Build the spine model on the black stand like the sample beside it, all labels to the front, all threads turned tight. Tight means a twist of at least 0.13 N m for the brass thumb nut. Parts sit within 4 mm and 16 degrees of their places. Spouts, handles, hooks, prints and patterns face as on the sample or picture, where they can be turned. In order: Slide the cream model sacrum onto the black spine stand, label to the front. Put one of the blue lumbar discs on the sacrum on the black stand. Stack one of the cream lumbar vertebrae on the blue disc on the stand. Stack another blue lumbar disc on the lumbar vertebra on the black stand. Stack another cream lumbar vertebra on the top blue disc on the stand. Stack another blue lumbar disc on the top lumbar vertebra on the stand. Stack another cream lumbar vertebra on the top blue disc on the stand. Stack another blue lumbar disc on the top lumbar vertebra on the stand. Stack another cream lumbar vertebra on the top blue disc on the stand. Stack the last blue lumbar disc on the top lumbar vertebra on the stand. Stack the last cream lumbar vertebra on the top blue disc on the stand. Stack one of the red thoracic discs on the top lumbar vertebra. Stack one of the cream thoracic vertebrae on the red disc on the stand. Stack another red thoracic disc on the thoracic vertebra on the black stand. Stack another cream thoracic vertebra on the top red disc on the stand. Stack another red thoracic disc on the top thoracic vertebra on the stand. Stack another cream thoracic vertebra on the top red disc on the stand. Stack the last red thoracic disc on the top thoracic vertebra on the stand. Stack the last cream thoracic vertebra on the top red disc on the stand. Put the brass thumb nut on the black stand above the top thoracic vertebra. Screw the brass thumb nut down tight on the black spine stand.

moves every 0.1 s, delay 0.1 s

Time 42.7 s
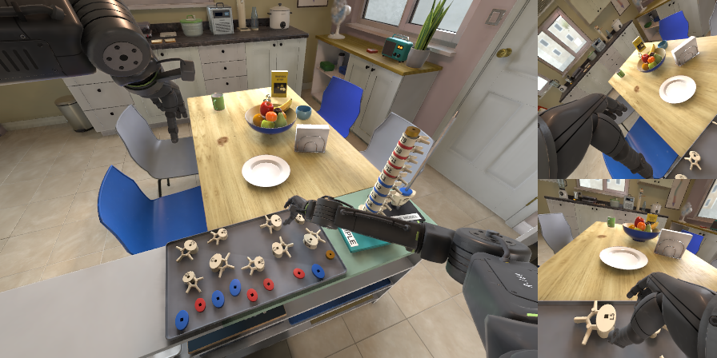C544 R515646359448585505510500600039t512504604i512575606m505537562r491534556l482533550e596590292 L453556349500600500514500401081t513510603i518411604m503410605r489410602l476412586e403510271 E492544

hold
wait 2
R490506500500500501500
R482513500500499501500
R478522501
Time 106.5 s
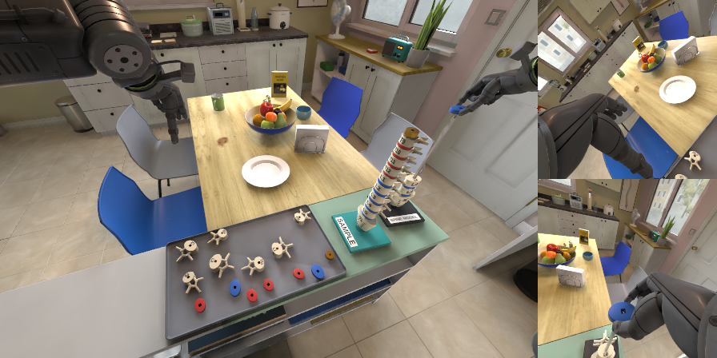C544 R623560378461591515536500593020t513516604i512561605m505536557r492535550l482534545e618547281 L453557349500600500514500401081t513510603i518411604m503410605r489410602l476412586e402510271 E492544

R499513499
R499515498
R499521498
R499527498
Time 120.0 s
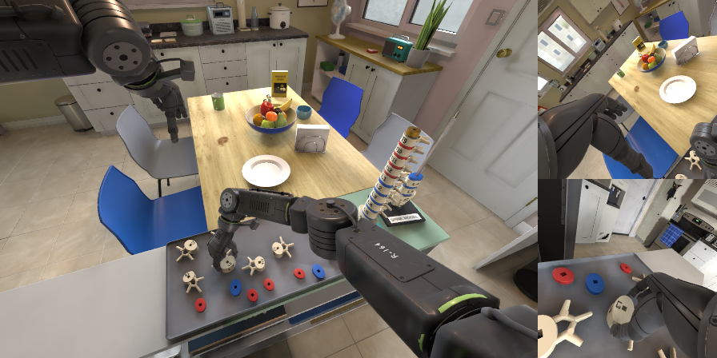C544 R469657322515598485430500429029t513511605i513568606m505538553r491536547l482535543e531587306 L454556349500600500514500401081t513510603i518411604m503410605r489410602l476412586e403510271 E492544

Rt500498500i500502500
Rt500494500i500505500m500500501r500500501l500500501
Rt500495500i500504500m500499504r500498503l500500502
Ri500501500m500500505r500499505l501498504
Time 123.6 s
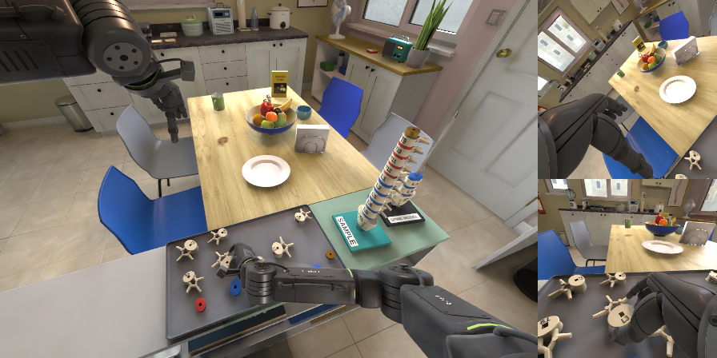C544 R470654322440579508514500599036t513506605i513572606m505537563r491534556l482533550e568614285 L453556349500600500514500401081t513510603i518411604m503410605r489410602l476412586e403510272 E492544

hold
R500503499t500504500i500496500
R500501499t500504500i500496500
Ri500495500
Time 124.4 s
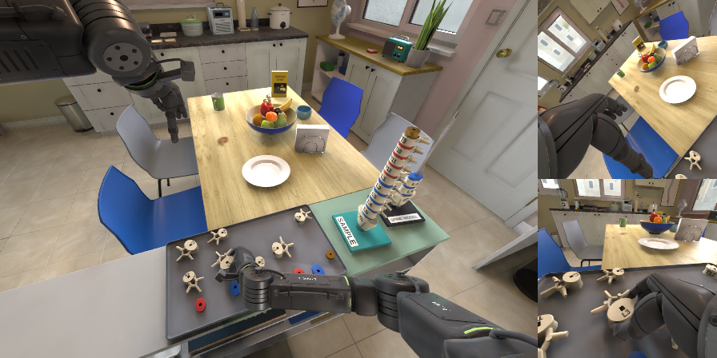C544 R470658322440579511518500598026t513513605i513565606m505537563r491534556l482533550e567615283 L453556349500600500514500401081t513510603i518411604m503410605r489410602l476412586e403510272 E492544

Rt501519496i502481496l501500498
Rm500500497l501500498
Rt501519496i502481496m500500497r500500498l501501498
R501494500r500500498
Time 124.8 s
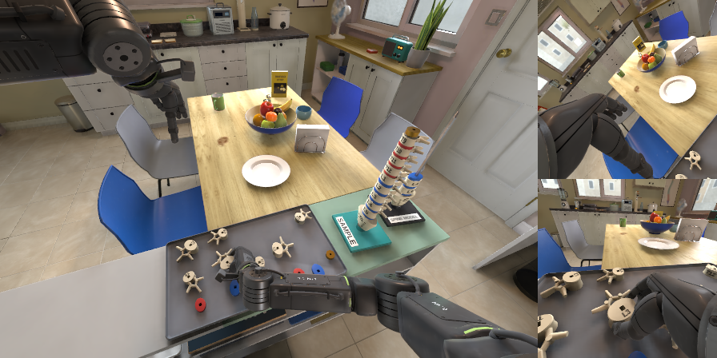C544 R470658322440579511518500598023t513515604i512564605m505537560r491534553l482533548e567615283 L453556349500600500514500401081t513510603i518411604m503410605r489410602l476412586e403510272 E492544

R502483501m500500497r500500498l500500498
R507468505500499500500r500500498l500500498e510489512
R513453512500498500500e517481519
R522441519m500500498r500500498l500500498e525474524
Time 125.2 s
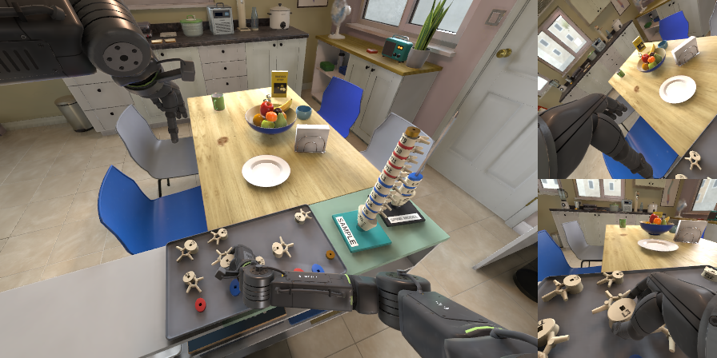C544 R471654322440579511518500598023t512515605i512564605m505537556r492534551l482533546e568614284 L453556349500600500514500401081t513510603i518411604m503410605r489410602l476412586e403510272 E492544

R530432525e530468525
R536427528e534463524
R540425530m500501498r500501499l500501499e536459522
R543426530e538456519
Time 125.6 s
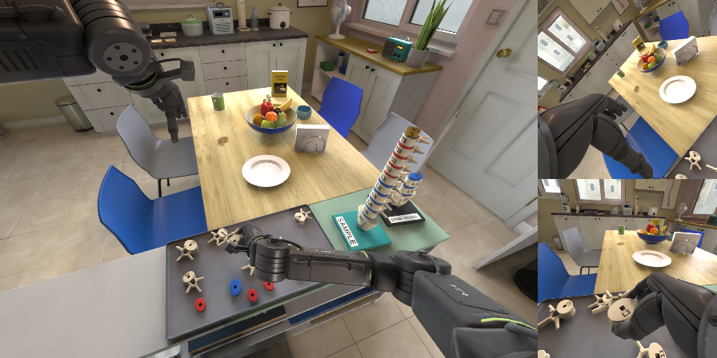C544 R479634329440579510516500599023t512515605i512564605m505537555r492534549l482533544e576605291 L453556349500600500514500401081t513510603i518411604m503410605r489410602l476412586e403510271 E492544

R546427530500501500500e539455515
R549428530500502500500e539454510
R552429530r500501499l500501499e539454504
R554431530500503500500e539455499
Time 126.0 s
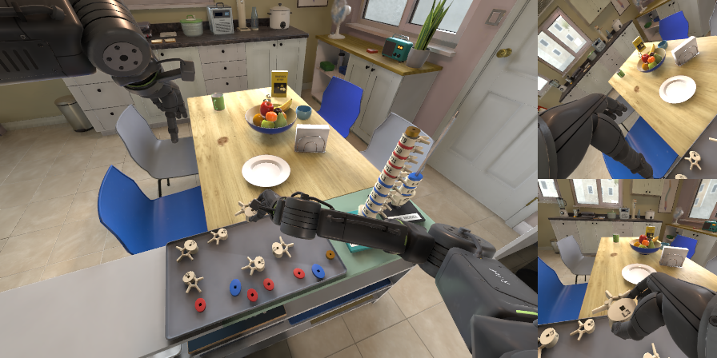C544 R493612339440579510517500599023t512515605i512564605m505538553r492535548l482534543e588592296 L453556349500600500514500401081t513510603i518411604m503410605r489410602l476412586e403510271 E492544

R555433529501503500500e537455495
R558435528501504500500
R560437527500504500500
R563439526500505500500
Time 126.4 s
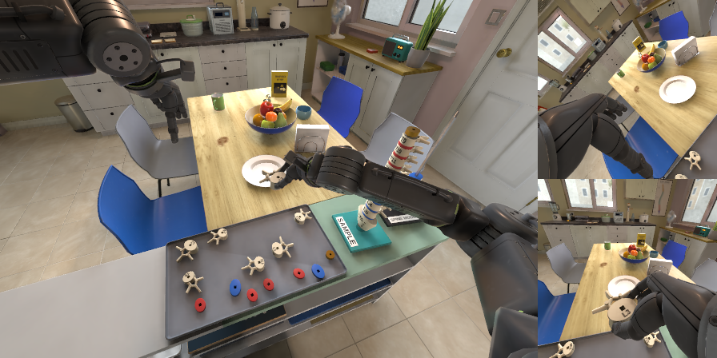C544 R510591349440579512520500598023t512515605i512564605m505538553r492535547l481535542e600577296 L453556349500600500514500401081t513510603i518411604m503410605r489410602l476412586e403510271 E492544

R565441526500505500500
R568444525500506500500
R570447524500506500500
R573450522501507500500
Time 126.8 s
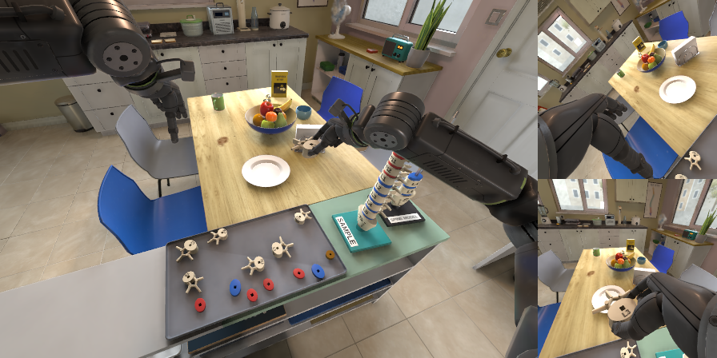C544 R530572358441579515525500597023t512515605i512564605m505538553r492535547l481535542e610566290 L453556349500600500514500401081t513510603i518411604m503410605r489410602l476412586e403510271 E492544

R575453521501508500500
R578458520501509500500e515480482
R580462518500510500500
R582468517500511500500
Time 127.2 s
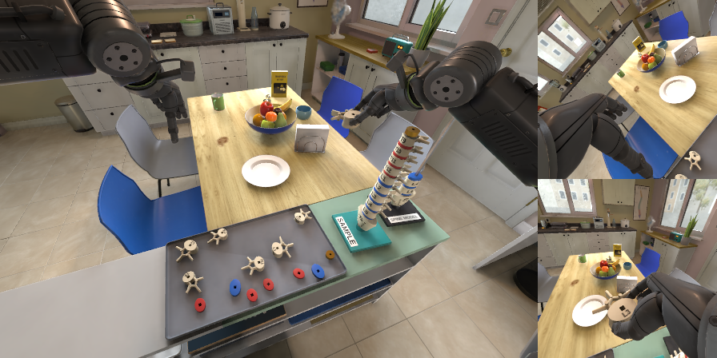C544 R554557365442579520533500594023t512515605i512564605m505538553r492535547l481535542e615560284 L453556349500600500514500401081t513510603i518411604m503410605r489410602l476412586e403510271 E492544

R584473515500512500500
R586480513501513500500
R587487512501515499500
R587496510500517499500
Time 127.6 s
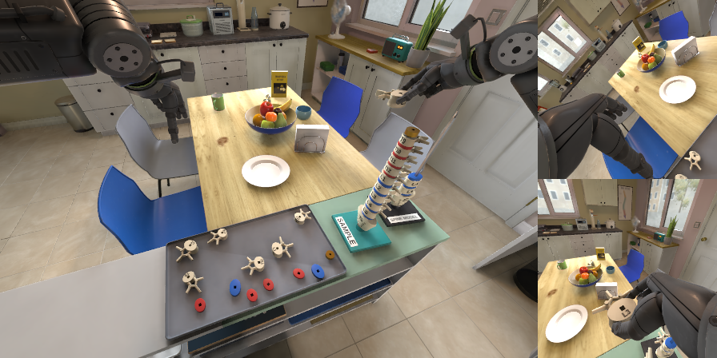C544 R580548371444579526544501590023t512515605i512564605m505538553r492535547l481535542e619555279 L453556349500600500514500401081t513510603i518411604m503410605r489410602l476412586e403510271 E492544

R586504509500519499500
R579512508500521499500
R567518508500521499500
R552520507500519499500
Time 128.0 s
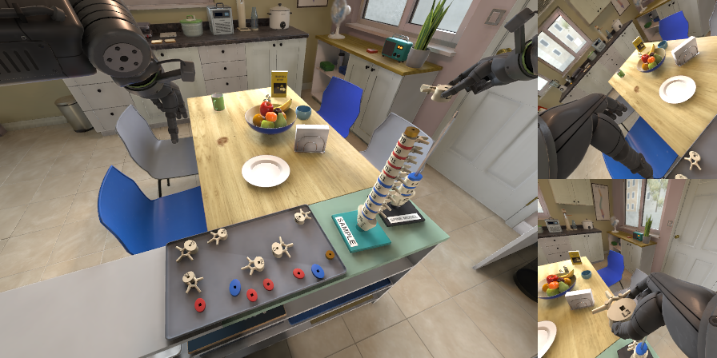C544 R607548375450579536560501580023t512515605i512564605m505538553r492535547l481535542e620554276 L453556349500600500514500401081t513510603i518411604m503410605r489410602l476412586e402510271 E492544

R537520506500515499500
R523515504500511499500
R512509502
hold
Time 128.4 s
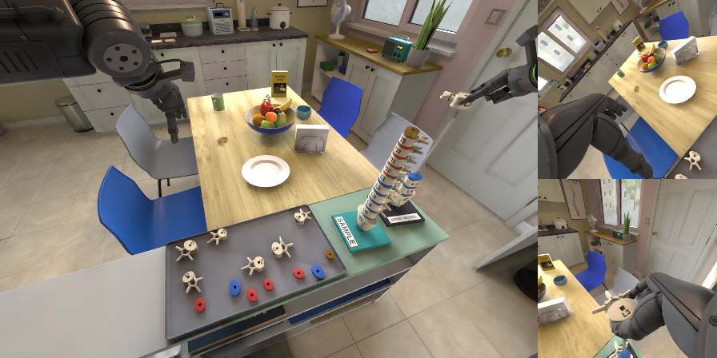C544 R622554378458579544573500569023t512515605i512564605m505538553r492535547l481535542e621555274 L453556349500600500514500401081t513510603i518411604m503410605r489410602l476412586e402510271 E492544

hold
hold
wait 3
R497499499
R496499498
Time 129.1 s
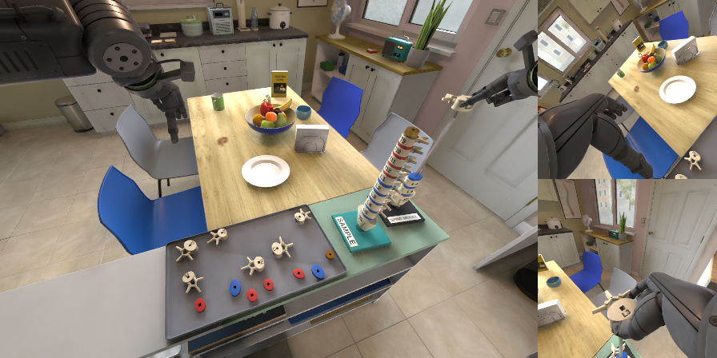C544 R624555378459579545575500567023t512515605i512564605m505538553r492535547l481535542e621555274 L453556349500600500514500401081t513510603i518411604m503410605r489410602l476412586e402510271 E492544

hold
hold
hold
hold
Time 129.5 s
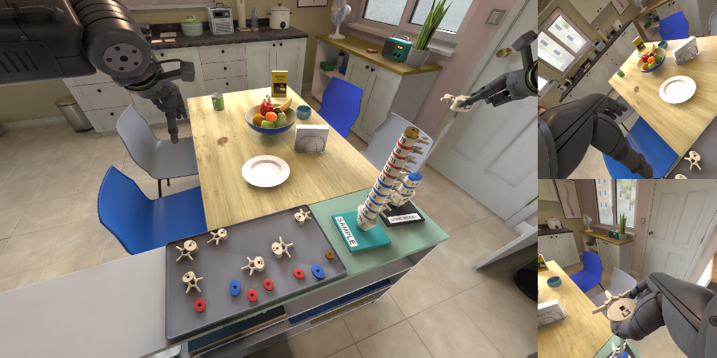C544 R623555378459579545575500567023t512515605i512564605m505538553r492535547l481535542e621555274 L453556349500600500514500401081t513510603i518411604m503410605r489410602l476412586e402510271 E492544

R499500499501499501500
R499503500501497501500
R499506500
R500509499
R499511498
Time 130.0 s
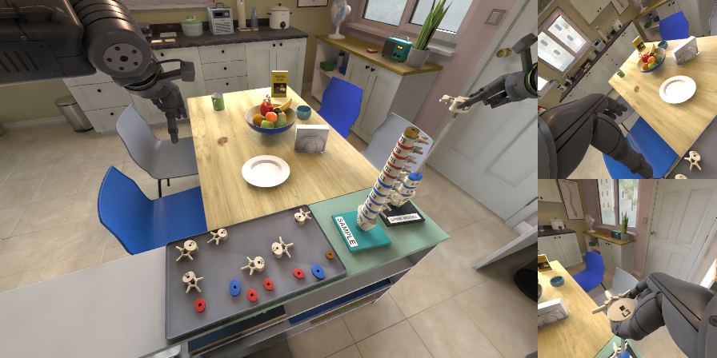C544 R623557378458579545573500568023t512515605i512564605m505538553r492535547l481535542e621556274 L453556349500600500514500401081t513510603i518411604m503410605r489410602l476412586e402510271 E492544

R499512498
R499515498t500519496r500501499
R499519499
R499527499
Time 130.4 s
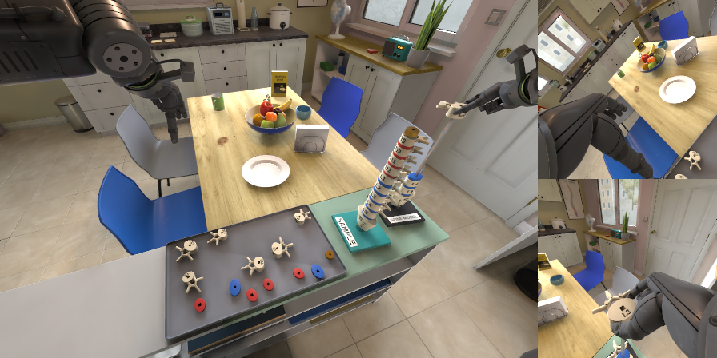C544 R623561378457578545573500568023t512515605i512564605m505538553r492536547l481535542e622556272 L453556349500600500514500401081t513510603i518411604m503410605r489410602l476412586e402510271 E492544

R499536499
R499550498
R499562498
R499570498
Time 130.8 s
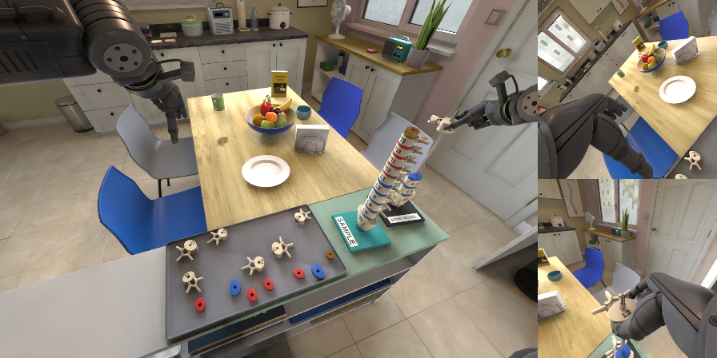C544 R623574379457579545573500568023t511515604i512564605m505538553r492536546l481535542e623557269 L453556349500600500514500401081t513510603i518411604m503410605r489410602l476412586e402510272 E492544

R499574498e501509495
R499572498e499511500
R499567498e498511503
R499557498e497512505
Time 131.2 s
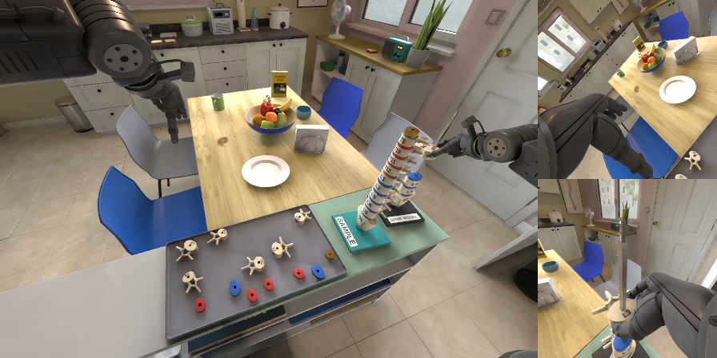C544 R623597379457578545573500569023t511515604i512564605m505538553r492536546l481535542e624560266 L453556349500600500514500401081t513510603i518411604m503410605r489410602l476412586e402510272 E492544

R499545498e496514506
R499532498e496513505
R499523498t501515497i502485497e497508504
R500514498t501505499i501495499e498505504
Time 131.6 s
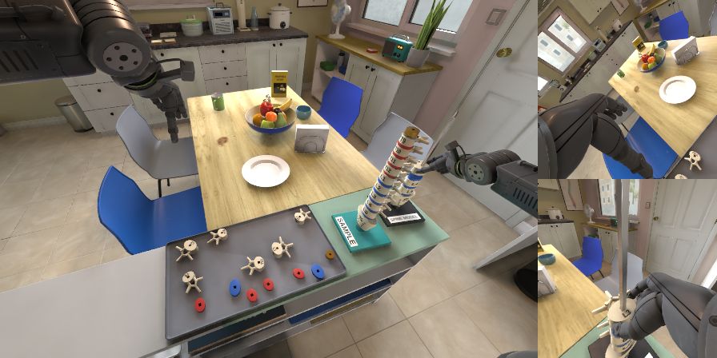C544 R623611378457578545573500569023t511515604i512564605m505538553r492536546l481535542e623563267 L453556349500600500514500401081t513510603i518411604m503410605r489410602l476412586e402510271 E492544

R499507499t500499500i500501500e498505503
Rt500499500i500501500e499503502
Rt500498500i500502500
Rt500498500i500502500
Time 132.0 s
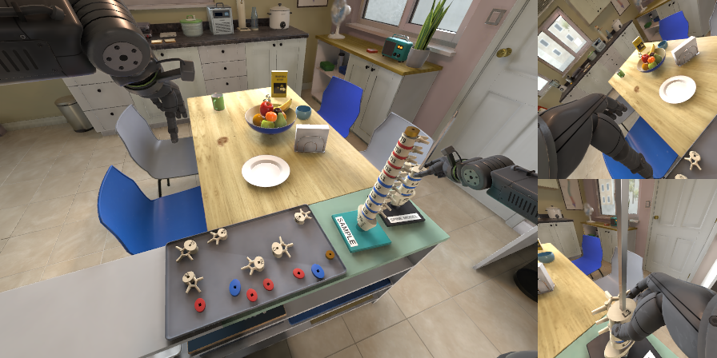C544 R623614378457578545573500569026t511513604i512566605m505538553r492536546l481535542e623564268 L453556349500600500514500401081t513510603i518411604m503410605r489410602l476412586e402510271 E492544

Rt500496500i500504500m500500501r500499501l500500501
Ri500503500m500499505r500497503l501498502
Rt501499500i500501500m500500505r500499504l500499503
R499498499m500500505r500499503l501498505
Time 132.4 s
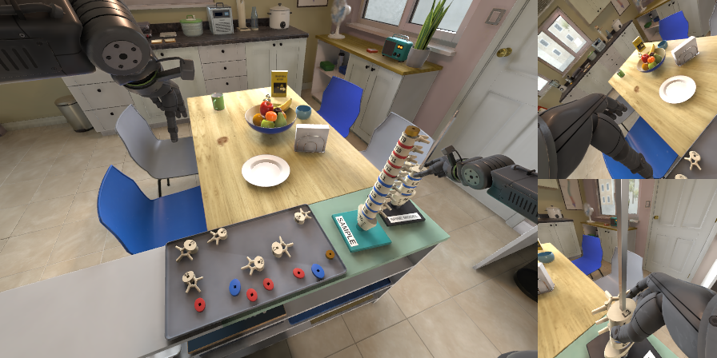C544 R623614378457579545573500568031t511509604i512569605m505537556r492534548l482534544e623564268 L453556349500600500514500401081t513510603i518411604m503410605r489410602l476412586e403510271 E492544

R500490498500501500500m500500505r500500505
R501482494500504500500t501503500i501497500m500499504r500499505l501499505
R501478481499508499500t501504500i501496500l500500503
R501480464497511498500t501510499i501491499m500500499r499500500l500501500
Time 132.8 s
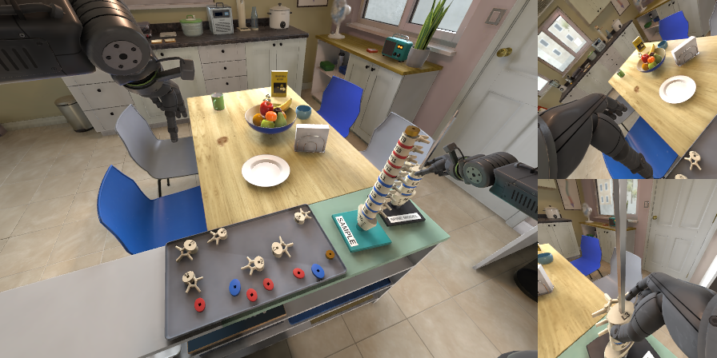C544 R623611378458579546574500567028t512511604i513567605m505537562r492534554l482532549e623563268 L453556349500600500514500401081t513510603i518411604m503410605r489410602l476412586e402510271 E492544

R496487445494505498500t500502500i500498500m500500501r500500501l500501500
R489494431491495498500t500499500i500501500
R477503425488483499500l500500501
R466509425486475499500
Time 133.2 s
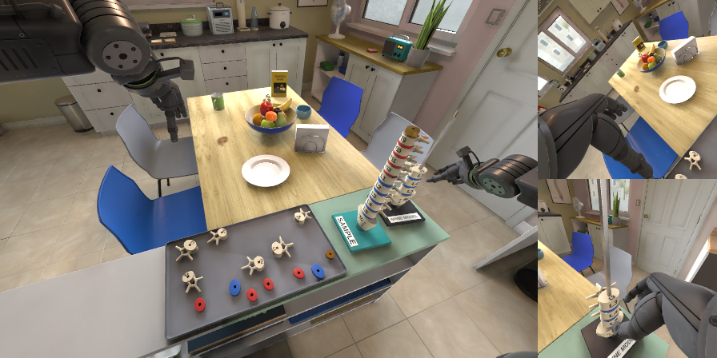C544 R622607362462582542577502564023t513514604i513564605m505536562r492533555l482533550e627553257 L453556349500600500514500401081t513510603i518411604m503410605r489410602l476412586e402510271 E492544

R454514430486469499500l500499500
R444516437488465498500
R436519444491463498500
R430520450495462498500
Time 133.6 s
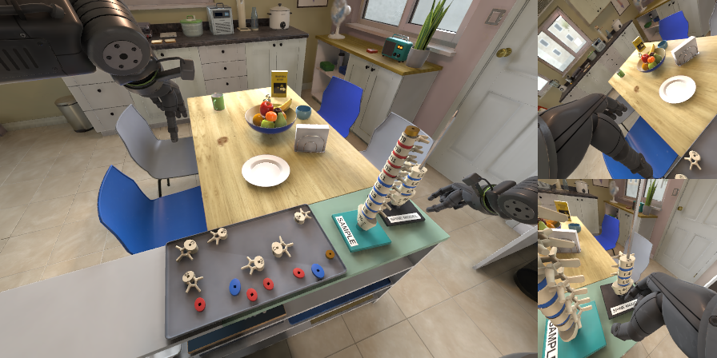C544 R608612340455587517553511584025t513513604i513565605m505536563r492533556l482533550e628539246 L453556349500600500514500401081t513510603i518411604m503410605r489410602l476412586e403510272 E492544

R426521456497462498500
R422522461500463499500
R419522467501463500500
R417523471502464501500
